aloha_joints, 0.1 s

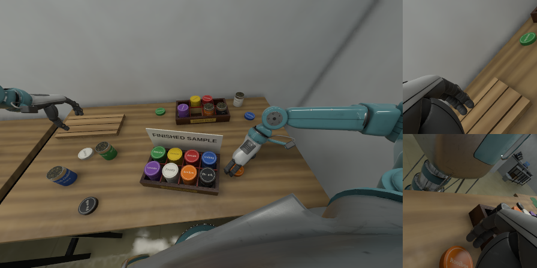R joints 67 75 -86 125 105 -55 -69, 298 -237 32, 1 0 -100, -27 96 0, 68, tips 15 5 124, 21 88 125, 4 88 125. L joints 94 46 -90 66 91 -50 -4, 657 316 143, 0 0 -100, -92 38 0, 65, tips 15 -7 125, 22 -87 125, 4 -86 125. Torso joints 306. Base. Head -20 51. Camera 140 -26 515, 58 -21 -78, -35 -94 0
[1.643, 0.801, -1.568, 1.145, 1.592, -0.878, -0.062, 0.67, 0.015, -0.007, 0.125, 0.022, -0.087, 0.125, 0.004, -0.086, 0.125, 1.171, 1.317, -1.500, 2.178, 1.825, -0.967, -1.212, 0.71, 0.015, 0.005, 0.124, 0.021, 0.088, 0.125, 0.004, 0.088, 0.125, 0.306, 0.000, 0.000, 0.000, -0.352, 0.898]

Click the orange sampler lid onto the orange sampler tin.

[1.643, 0.801, -1.568, 1.145, 1.592, -0.878, -0.061, 0.67, 0.015, -0.007, 0.125, 0.022, -0.087, 0.125, 0.004, -0.086, 0.125, 1.152, 1.307, -1.508, 2.162, 1.813, -0.950, -1.225, 0.68, 0.015, 0.007, 0.124, 0.021, 0.085, 0.125, 0.004, 0.085, 0.125, 0.306, 0.000, 0.000, 0.000, -0.352, 0.898]
